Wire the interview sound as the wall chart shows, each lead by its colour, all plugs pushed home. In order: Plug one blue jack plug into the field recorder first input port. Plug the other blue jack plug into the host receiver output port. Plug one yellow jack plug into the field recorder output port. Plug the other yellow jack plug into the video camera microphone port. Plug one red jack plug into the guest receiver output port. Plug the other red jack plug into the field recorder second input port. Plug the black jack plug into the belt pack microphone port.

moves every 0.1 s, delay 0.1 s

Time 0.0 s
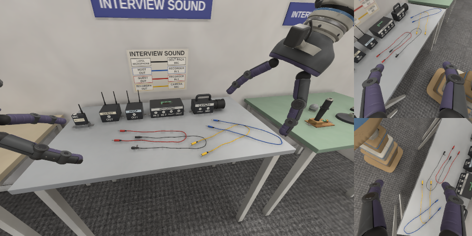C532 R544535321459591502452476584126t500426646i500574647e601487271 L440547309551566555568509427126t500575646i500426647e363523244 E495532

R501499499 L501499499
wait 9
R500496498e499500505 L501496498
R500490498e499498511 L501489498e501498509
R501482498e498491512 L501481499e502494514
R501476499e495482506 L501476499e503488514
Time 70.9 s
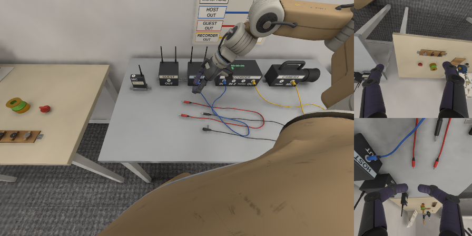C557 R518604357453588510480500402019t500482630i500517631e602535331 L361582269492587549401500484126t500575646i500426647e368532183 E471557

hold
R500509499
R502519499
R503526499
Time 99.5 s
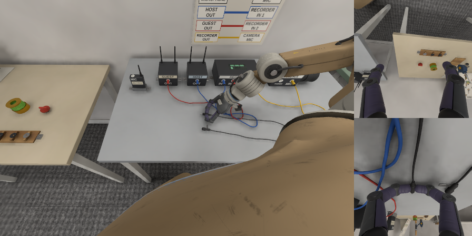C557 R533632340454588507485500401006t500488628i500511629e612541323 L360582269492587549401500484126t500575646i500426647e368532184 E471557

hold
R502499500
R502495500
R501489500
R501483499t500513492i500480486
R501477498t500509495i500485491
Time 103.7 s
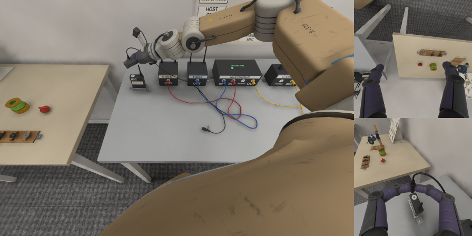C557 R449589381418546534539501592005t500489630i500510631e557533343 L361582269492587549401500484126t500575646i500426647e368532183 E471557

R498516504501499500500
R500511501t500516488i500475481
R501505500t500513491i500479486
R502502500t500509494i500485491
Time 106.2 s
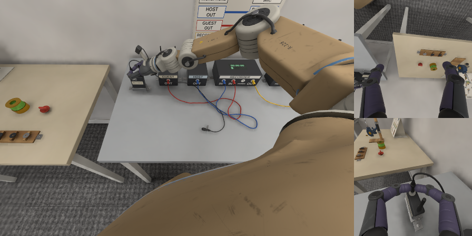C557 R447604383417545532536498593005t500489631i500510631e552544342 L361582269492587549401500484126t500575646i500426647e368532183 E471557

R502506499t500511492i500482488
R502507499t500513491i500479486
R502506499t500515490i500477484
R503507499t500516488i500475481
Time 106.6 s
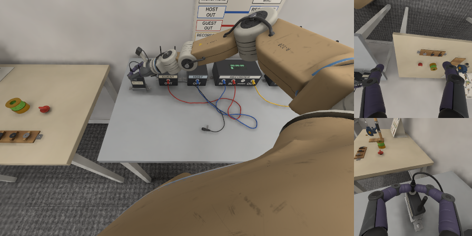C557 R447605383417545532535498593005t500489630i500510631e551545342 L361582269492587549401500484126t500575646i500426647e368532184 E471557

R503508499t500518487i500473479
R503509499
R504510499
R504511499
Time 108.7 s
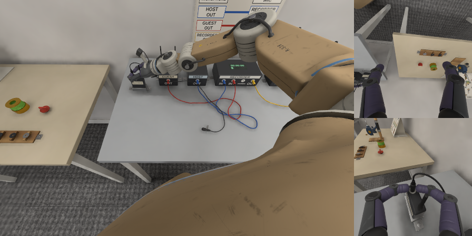C557 R447607383417546532535499594014t500484630i500514630e551546342 L361582268492587549401500484126t500575646i500426647e368532183 E471557

Ri500502500
Rt500501500
R502498499i500499500
R502495499
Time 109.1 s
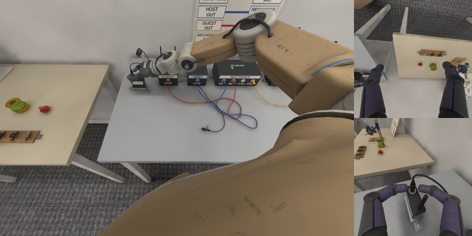C557 R447607383417546532535499594019t500482630i500518630e551546342 L361582269492587549401500484126t500575646i500426647e368532183 E471557

R502491499
R503484499
R504477497t500494500i500506501
R505471491t500489501i500511500
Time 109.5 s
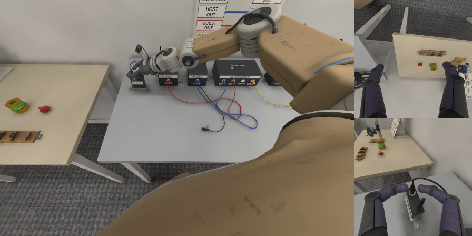C557 R448602383417546532536498593018t500482630i500517630e553543342 L361582269492587549401500484126t500575646i500426647e368532183 E471557

R506466484
R507457476i500507500e514468500 Le499500502
R507448470i500504500
R508444466t500499499
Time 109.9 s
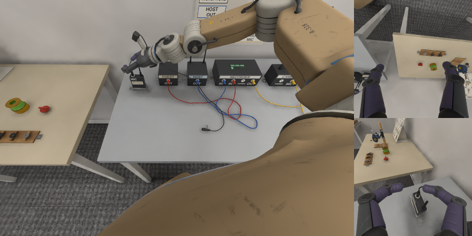C557 R450586375417545533536498593039t500472631i500527630e559533343 L361582269492587549401500484126t500575646i500426647e368532183 E471557

R509445464i500501500
R510448462
R512452460
R517476461
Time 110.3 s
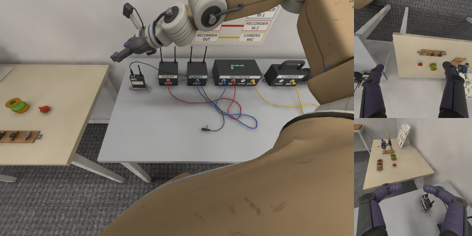C557 R453563359417545533536498593040t500471630i500528630e566517341 L361582269492587549401500484126t500575646i500426647e368532183 E471557

R520504464e510496498
R518534480e508518505
R514552495e507536509
R511553504e507540508
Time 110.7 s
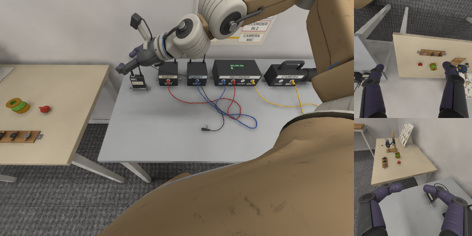C557 R460570348417546532536498593040t500471630i500528630e570515340 L361582269492587549401500484126t500575646i500426647e368532184 E471557

R509542505
R507530502
R506521501
R504512500
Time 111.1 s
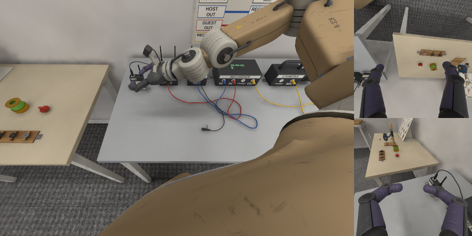C557 R463586349417546532535498593040t500471630i500528630e572529342 L361582269492587549401500484126t500575646i500426647e368532183 E471557

R503505499
R502502499
hold
hold
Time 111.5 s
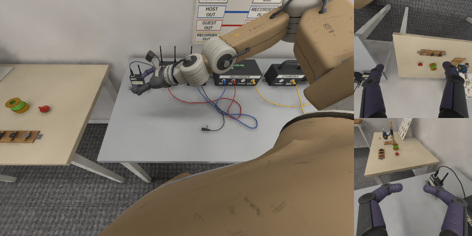C557 R464589349417546532535498594040t500471630i500528630e573533342 L361582269492587549401500484126t500575646i500426647e368532183 E471557

hold
hold
hold
hold
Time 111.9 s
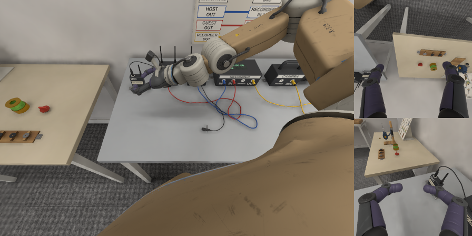C557 R464589349417546532535499594040t500471630i500528630e573533342 L361582269492587549401500484126t500575646i500426647e368532183 E471557

hold
hold
hold
hold
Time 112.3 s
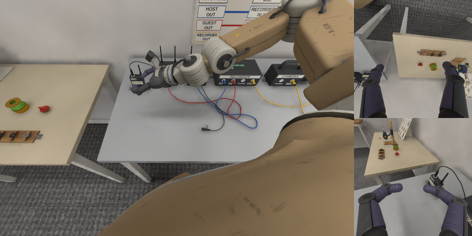C557 R464589349417546532535499594040t500471630i500528630e573533342 L361582269492587549401500484126t500575646i500426647e368532183 E471557

done
